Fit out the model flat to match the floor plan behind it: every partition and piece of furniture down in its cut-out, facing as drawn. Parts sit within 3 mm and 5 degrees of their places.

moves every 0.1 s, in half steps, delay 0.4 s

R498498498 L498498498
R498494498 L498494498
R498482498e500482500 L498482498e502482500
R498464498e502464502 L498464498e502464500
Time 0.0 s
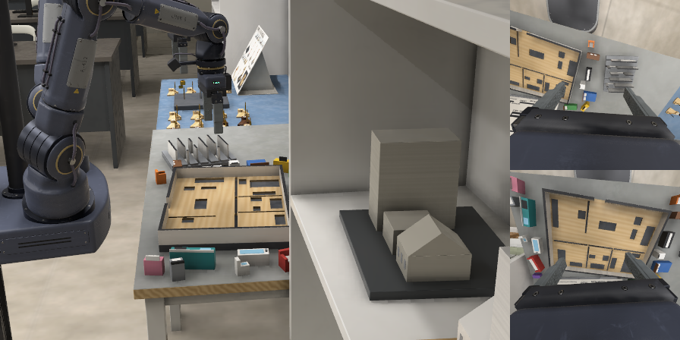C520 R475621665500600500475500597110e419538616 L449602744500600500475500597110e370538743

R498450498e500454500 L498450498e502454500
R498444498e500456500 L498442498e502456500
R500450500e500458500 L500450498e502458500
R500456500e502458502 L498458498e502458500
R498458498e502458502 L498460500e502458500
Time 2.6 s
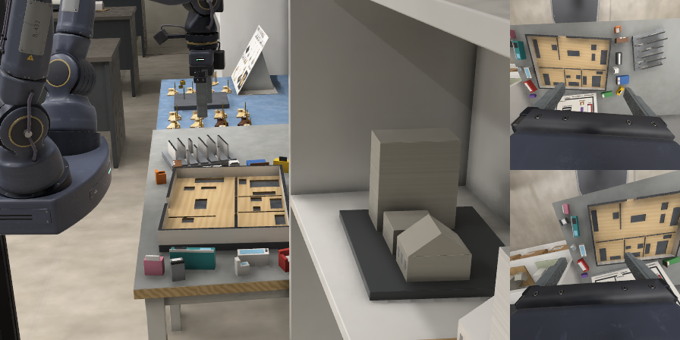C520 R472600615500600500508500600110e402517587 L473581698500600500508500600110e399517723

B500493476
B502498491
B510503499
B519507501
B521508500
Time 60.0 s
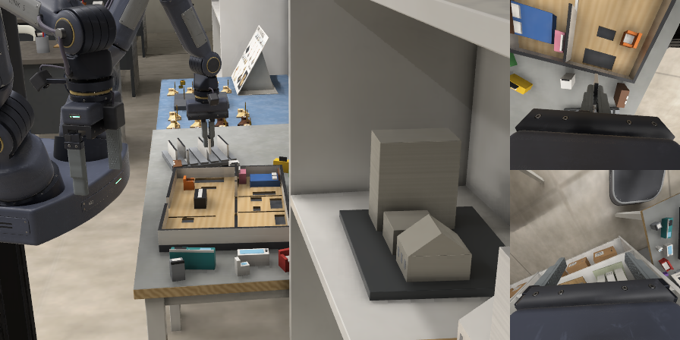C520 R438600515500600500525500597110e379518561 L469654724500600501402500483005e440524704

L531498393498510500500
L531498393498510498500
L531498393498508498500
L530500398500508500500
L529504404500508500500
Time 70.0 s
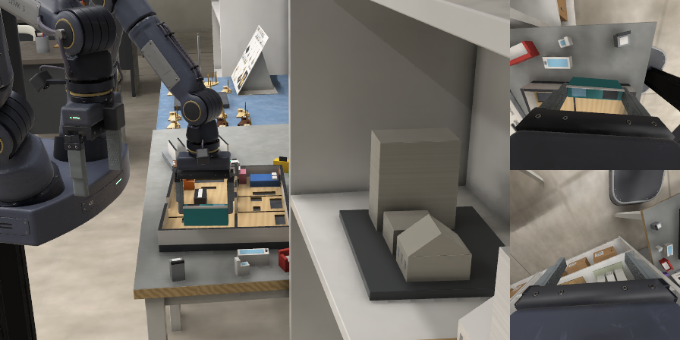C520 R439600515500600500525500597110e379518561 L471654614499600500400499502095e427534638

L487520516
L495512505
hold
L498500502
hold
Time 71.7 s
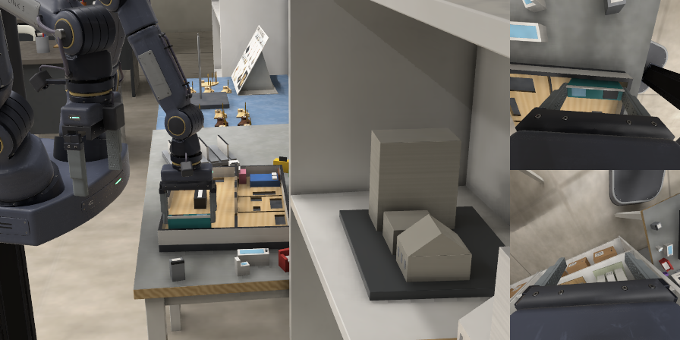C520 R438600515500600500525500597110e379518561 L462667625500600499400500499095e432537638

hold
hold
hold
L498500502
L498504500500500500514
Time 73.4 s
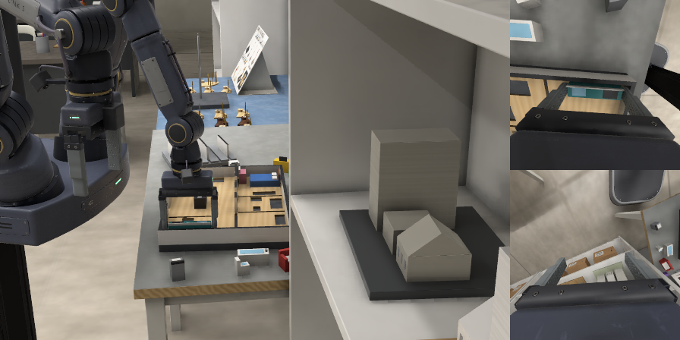C520 R438600515500600500525500597110e379518561 L462668625500600499400500499100e433538637

L565488463484498501500
L579506452480498499500
L587516449478498500500
L588518447477498498500
L585520449477498498500
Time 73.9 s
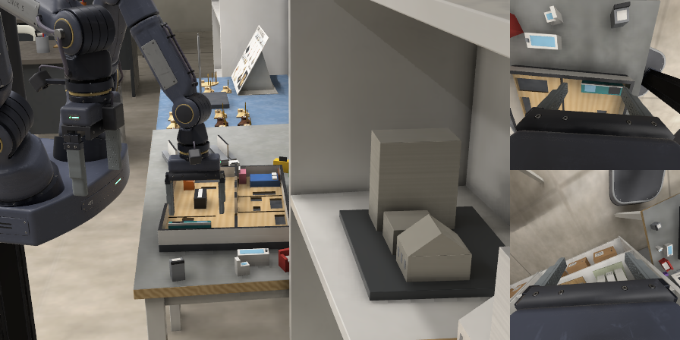C520 R438600515500600500525500597110e379518561 L470659619500600492400500497100e433534643

L576524455480498499500
L557528466484498499500
L539530477489498498500
L518526489494500499500
L506518497
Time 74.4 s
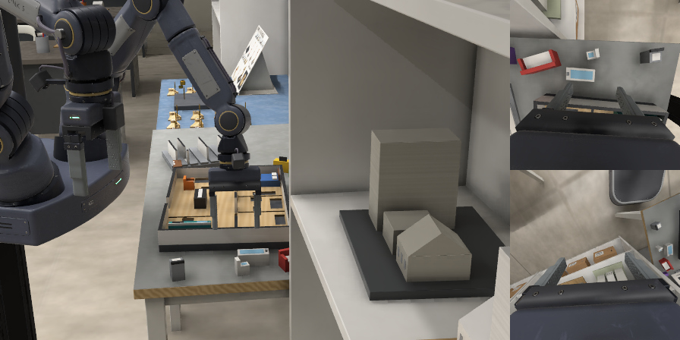C520 R438600515500600500525500597110e379518561 L492664606501596474400499496080e452545646

hold
hold
hold
L498500502500500498506
hold
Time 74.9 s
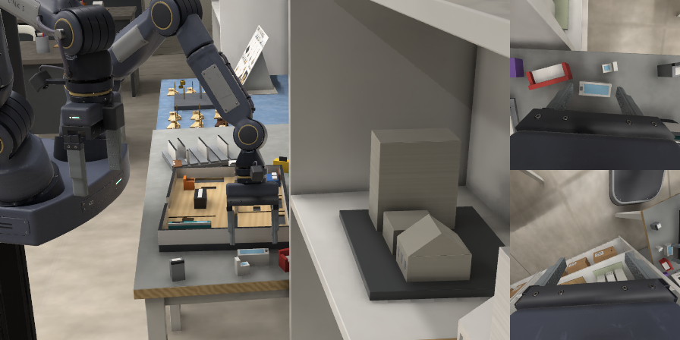C520 R438600515500600500525500597110e379518561 L498670603501595469400499495080e458551647

hold
hold
hold
L500498502
hold
L498500502
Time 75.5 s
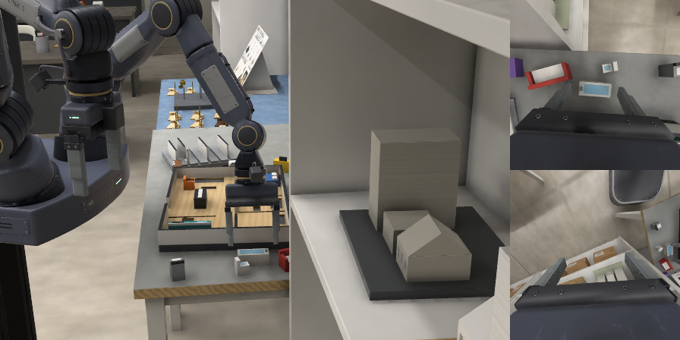C520 R438600515500600500525500597110e379518561 L498670603502595469400500495086e457551647

L498508502
L498518502
L498526502
L496532501
L498528500
L498520502
L498510502500500500460
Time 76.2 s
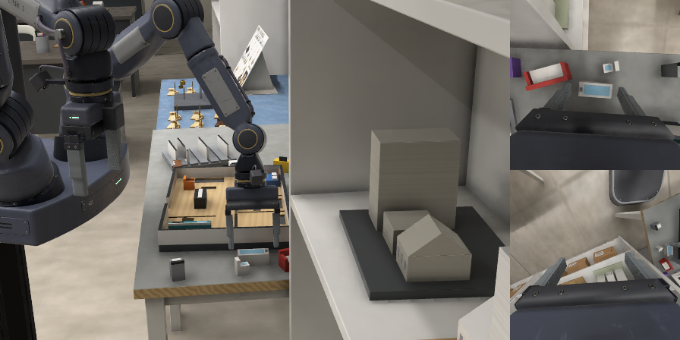C520 R438600515500600500525500597110e379518561 L498674603502595469400500495086e459554646

L498504502500500498460
L500500502500500498460
hold
hold
L498498502
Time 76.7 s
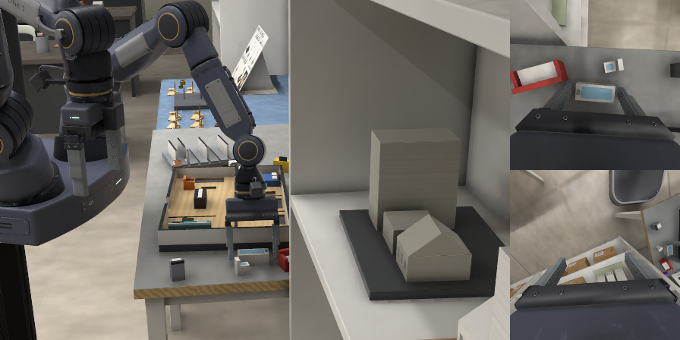C520 R438600515500600500525500597110e379518561 L498679602502595469400501495086e461557645

hold
L498498502498500500460
L498498502500500500490
L498498502500500500490
L498494500500500500490
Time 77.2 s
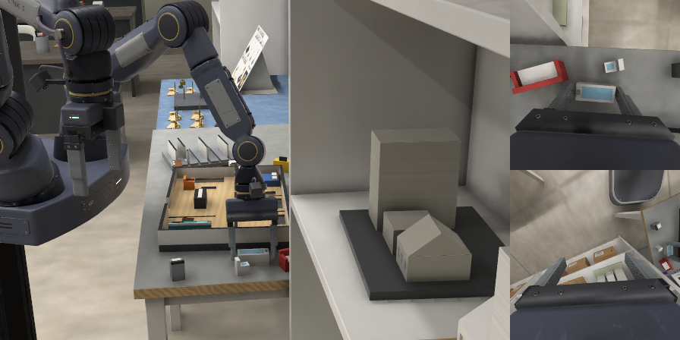C520 R438600515500600500525500597110e379518561 L498679603502595469400501495067e461557645

L498484502
L498464502
L498442502e482462513
L500430512500506500500e482454523
L502432526500516500500
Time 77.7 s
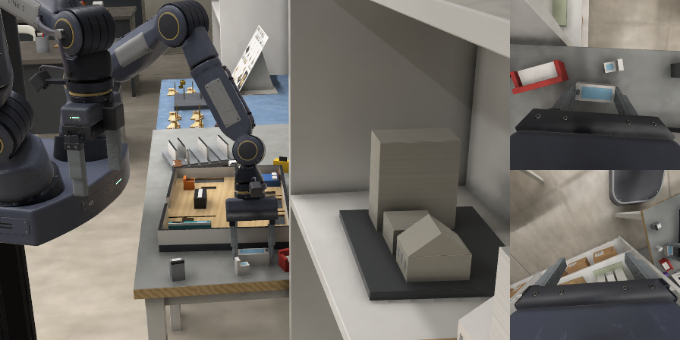C520 R438600515500600500525500597110e379518561 L498677602502595469400501495067e460556646

L508444547500532502500
L512466571500546502500
L517482590500556500500
L517490601500562500500
L515492603500566500500
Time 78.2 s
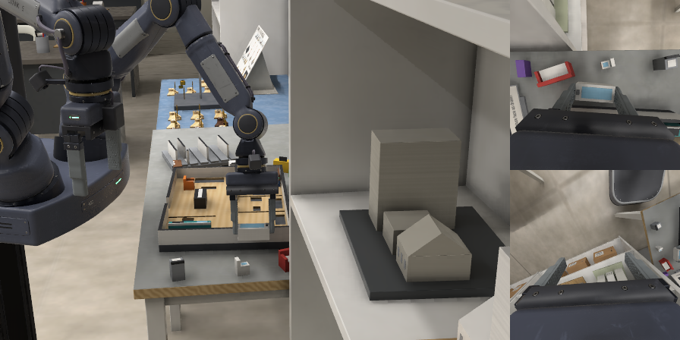C520 R438600515500600500525500597110e379518561 L498662607499595469400501507067e457546653

L517492603500566500500
L517492605500568500500
L520492606502568500500
L517492605502566500500
L520492606500566500500
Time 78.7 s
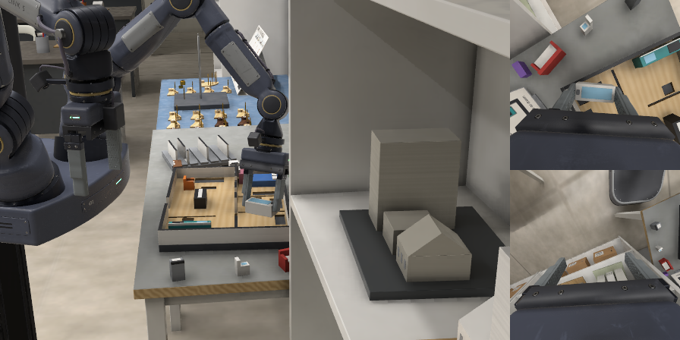C520 R438600515500600500525500597110e379518561 L503659632483595474419501559067e465546671

L520494606500564500500
L519496600502562500500
L516504586502556500500
L513514565500542500500
L509520539500524500500
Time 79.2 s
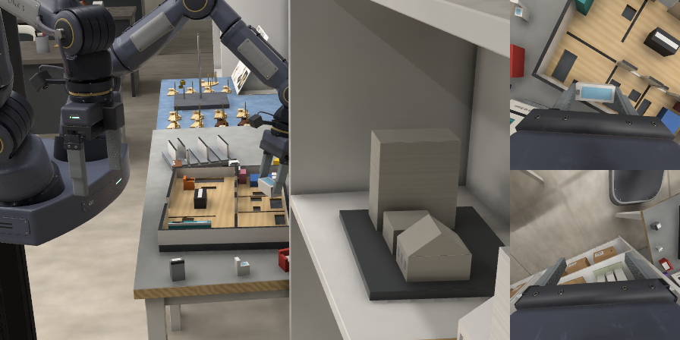C520 R438600515500600500525500597110e379518561 L508657659471595489466501594067e469549684

L503520518502510500500
L499514506
L498506500
hold
hold
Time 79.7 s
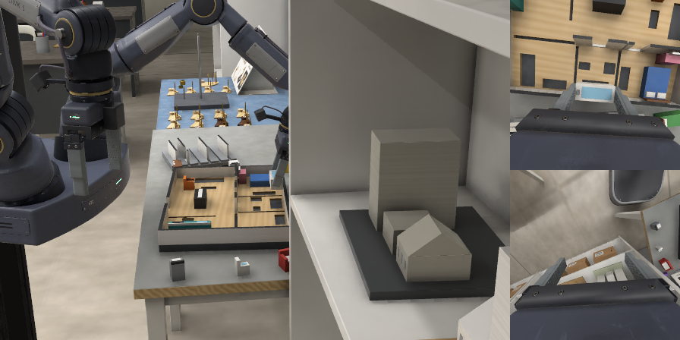C520 R438600515500600500525500597110e379518561 L512661674469595499498500600067e472553689

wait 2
L498502500
L498510500498502500500
L498526500
L498538500
L496538501500500498500
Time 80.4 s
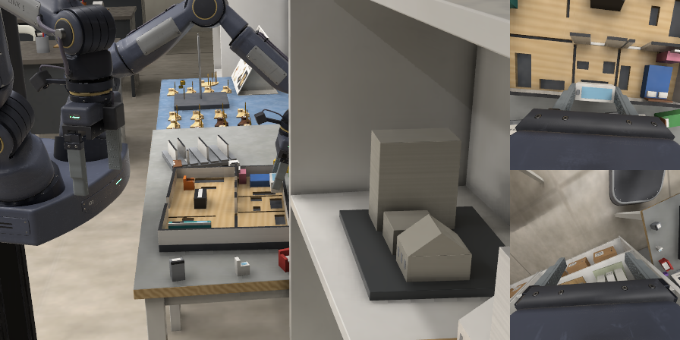C520 R438600515500600500525500597110e379518561 L511662674469595499498500600067e472554688

L498528500
L498520502
L498514502
L498512500
L498510500
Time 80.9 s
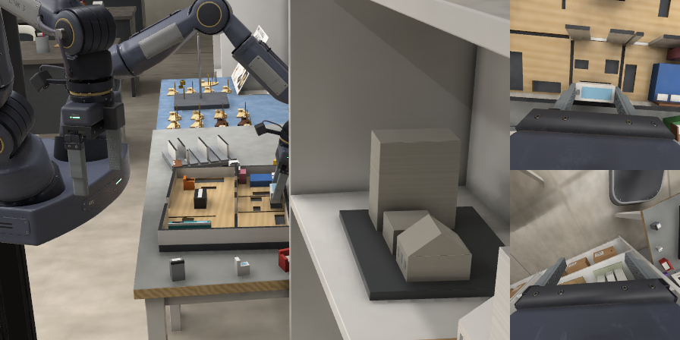C520 R438600515500600500525500597110e379518561 L511670674470595499499501600067e475559688

L498506500
hold
hold
hold
L500500500
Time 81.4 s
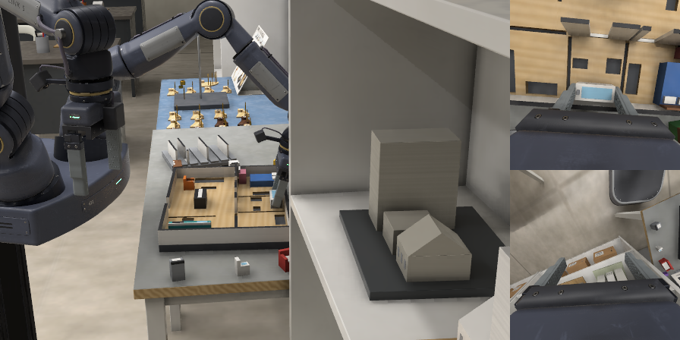C520 R438600515500600500525500597110e379518561 L511674674470595499499501600067e476561688

L500502500500500500514
L498504502500500500509
hold
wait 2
L498500500
L498496500
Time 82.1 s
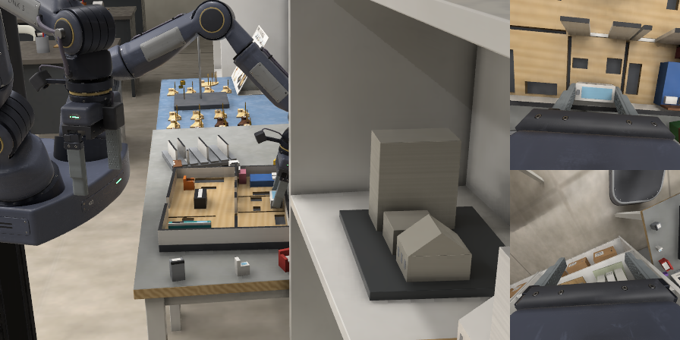C520 R438600515500600500525500597110e379518561 L511674674470595499499501600067e476561688

L498486500
L498470500
L500450498500502500500
L501436492500506498522
L503442471499514492500
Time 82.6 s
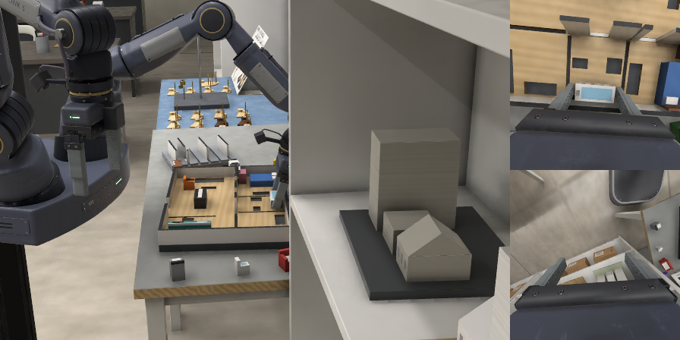C520 R438600515500600500525500597110e379518561 L511674674470595499499501600076e476561688

L507458446500526486500
L513480417499540480500
L515496396496550474500
L515504384491554473500
L517506384489554473500
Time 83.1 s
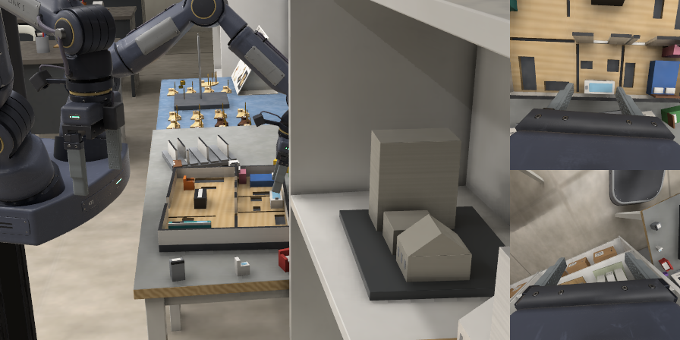C520 R438600515500600500525500597110e379518561 L512661668475597501509501600093e471552685

L517506384486554474500
L516506380484554474500
L515506380482554477500
L514504376478554479500
L513506382477552482500
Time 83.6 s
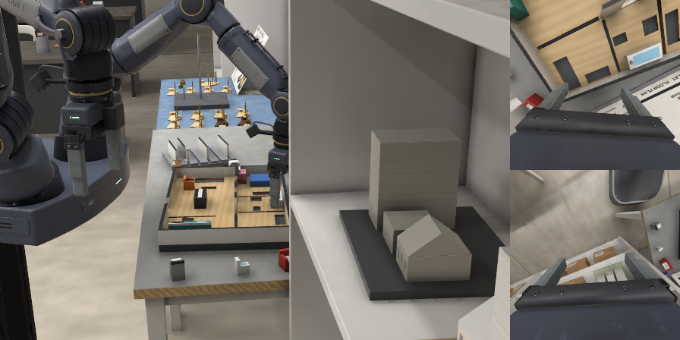C520 R438600515500600500525500597110e379518561 L517661638499600500554500584098e469551672

L512510389477550484500
L508518416482540489500
L504524440487528492500
L503524467491514495500
L500518490496506499500
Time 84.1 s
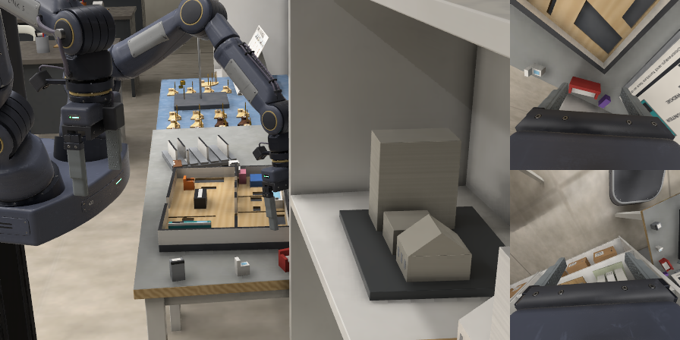C520 R438600515500600500525500597110e379518561 L521663607512597479587500550098e471559665

L500508502
hold
L498500502
hold
hold
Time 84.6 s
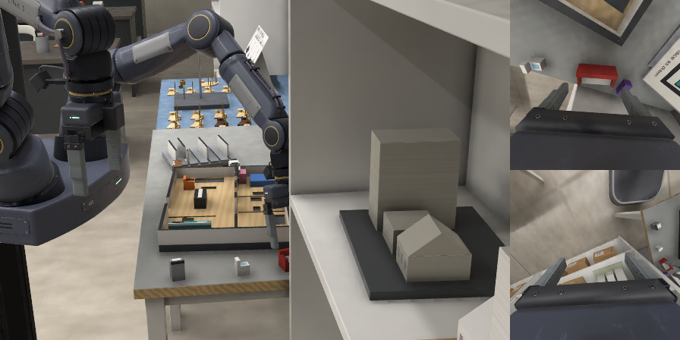C520 R438600515500600500525500597110e379518561 L522668598512595471593500537098e474566664

L498500502
L501504504500498500500
L501514504
L501526504498498500500
L498534502
L498536502
L500528502
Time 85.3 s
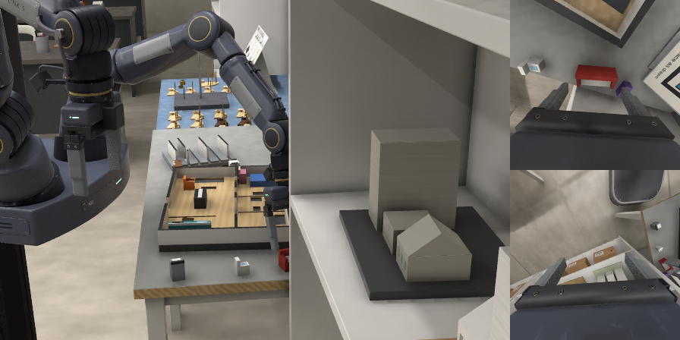C520 R438600515500600500525500597110e379518561 L522670599512595471592500538098e474567663

L500518502
L498508502
hold
hold
L498498502500500500460
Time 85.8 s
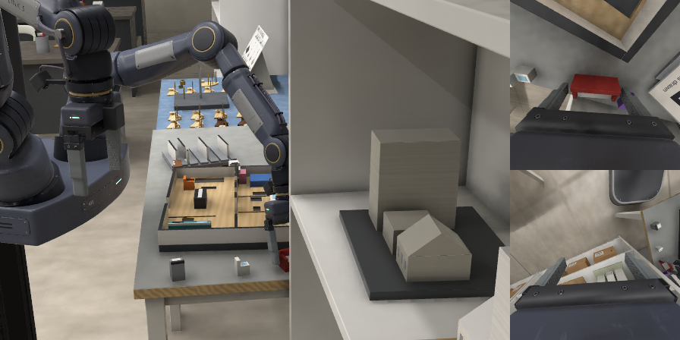C520 R438600515500600500525500597110e379518561 L522678599512595471592500539098e476573662

L498498500500500500460
L498498500500500500460
L498498502500500500460
L498498502500500500460
L498498502500500500490
L498496502500500500490
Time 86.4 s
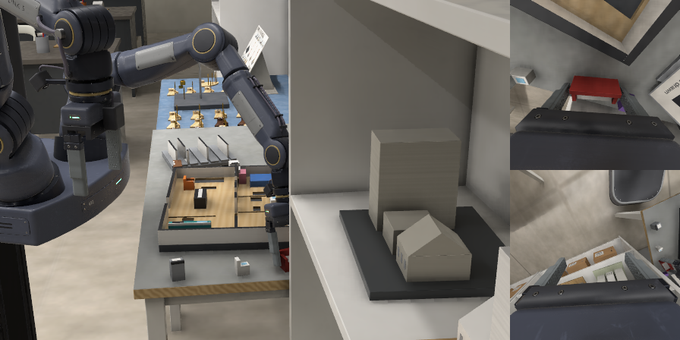C520 R438600515500600500525500597110e379518561 L522679599512595471592500539080e476573662

L500486502500500500490
L500472502
L498450502
L495432505
L491426518
L484436535500502500500
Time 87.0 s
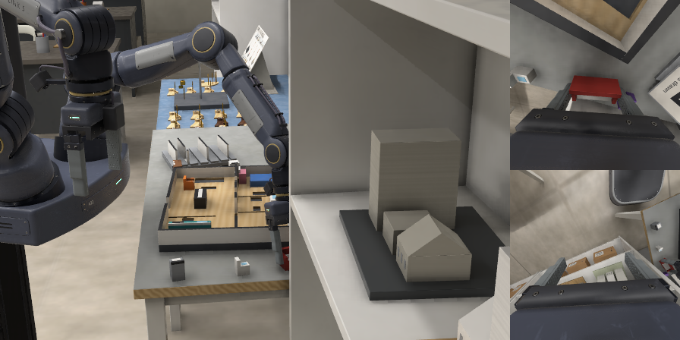C520 R438600515500600500525500597110e379518561 L522676599512595471592500539079e476571663

L472454563500506500500
L460474588500508500500
L452488603500510500500
L449494608500510500500
L449496608500510502500
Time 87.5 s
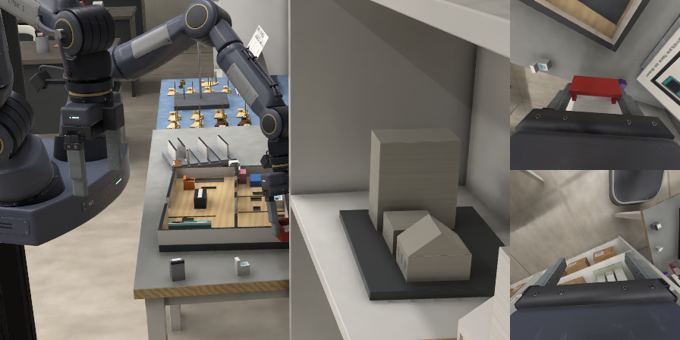C520 R438600515500600500525500597110e379518561 L520661603512595471593500538079e473560668

L451496607500510502500
L449496610500510500500
L449496610500510500500
L449496610500510500500
L449496610500510502500
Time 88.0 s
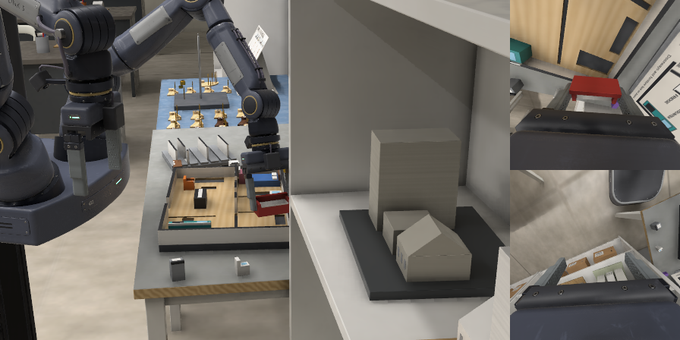C520 R438600515500600500525500597110e379518561 L506659633509595470596500529079e467546692

L451496606500510502500
L451496606500510500500
L449496608500510500500
L447496610500510500500
L447496610500510500500
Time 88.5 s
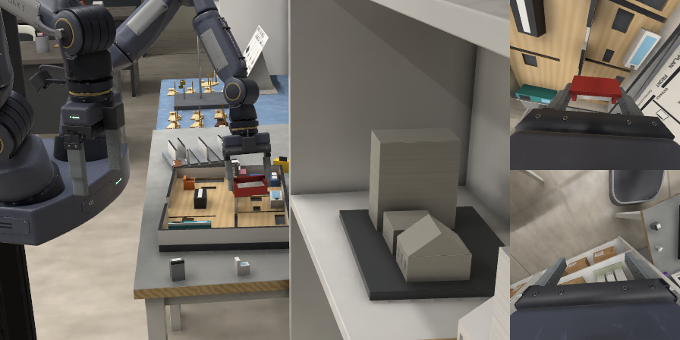C520 R438600515500600500525500597110e379518561 L494658661506595469598500520079e457541715

L449496608500510502500
L451496606500510502500
L451498606500510500500
L451500606500508500500
L453502597500508500500
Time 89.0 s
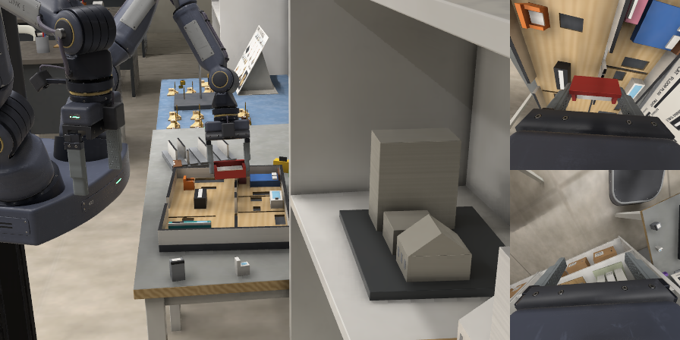C520 R438600515500600500525500597110e379518561 L480657689504595469599500511079e440538734

L462510577502508500500
L473520555
L485524531
L494518511
L498510502500502500500
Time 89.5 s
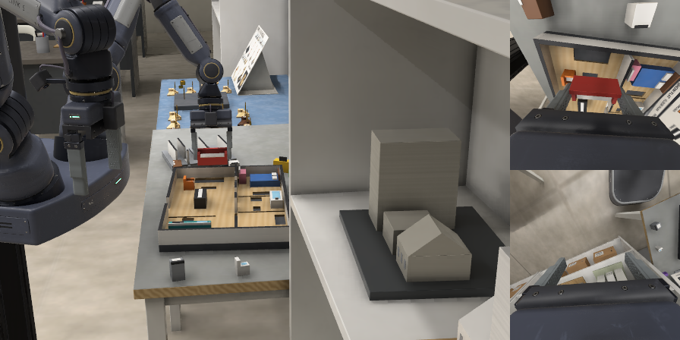C520 R438600515500600500525500597110e380518561 L469658714501595468600500503079e425537743

hold
hold
hold
hold
L498498498
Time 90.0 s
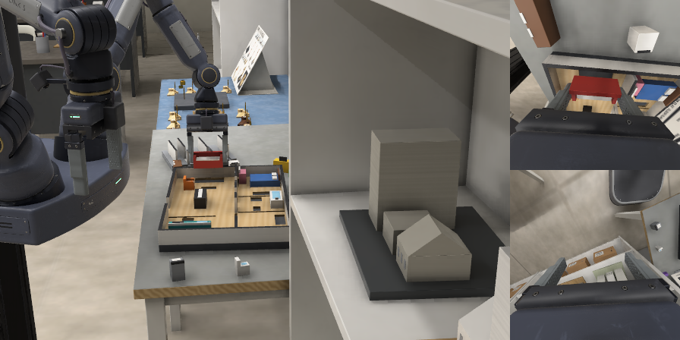C520 R439600515500600500525500597110e380518560 L467662719500595469600500502079e426540746

hold
L498498498
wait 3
L498502500
L498510500
L498524500
L498536500502498500500
L498536500
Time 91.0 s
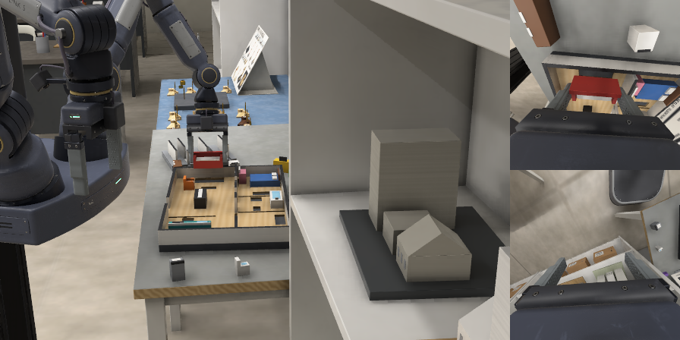C520 R439600515500600500525500597110e380518561 L467662718500595469600500502079e426540746

L498528500
L498520500
L496514501
L498512500
L498510498
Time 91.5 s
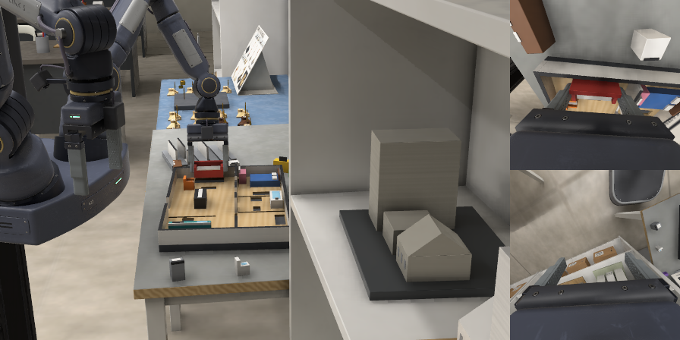C520 R439600515500600500525500597110e380518561 L467670718501595469600500502079e430546748

L498506498
L498502500
hold
hold
R499500516505500493500
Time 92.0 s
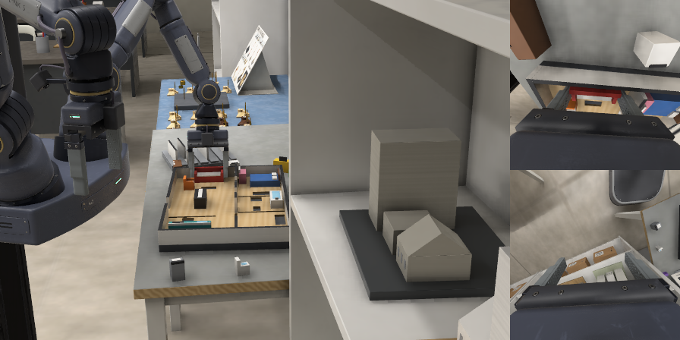C520 R439600515500600500525500597110e379518560 L467673718501595470600500502079e432548749

R498500537510502484500
R497498555514502477500
R498496563518502473500
R499496557516502475500
R499498543513502482500
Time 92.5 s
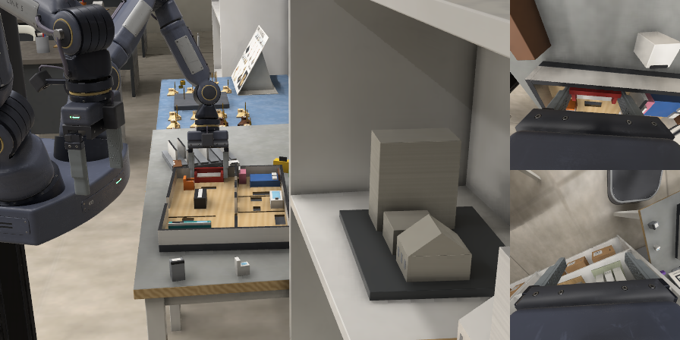C520 R439600518505600503526495597110e376517561 L467674718501595469600500502079e432549749

R500498524508500488500
hold
hold
R496500501
hold
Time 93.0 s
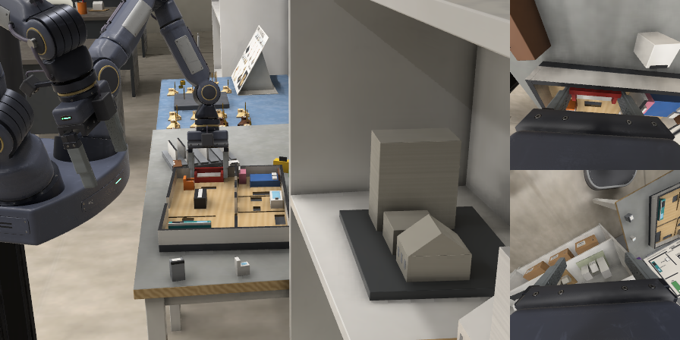C520 R439600531523596515525479595110e364517563 L467674718501595469600500502079e432549749

hold
L498500500
L498502500500500500514
L498504500500500500510
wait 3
L498498498
L498496498
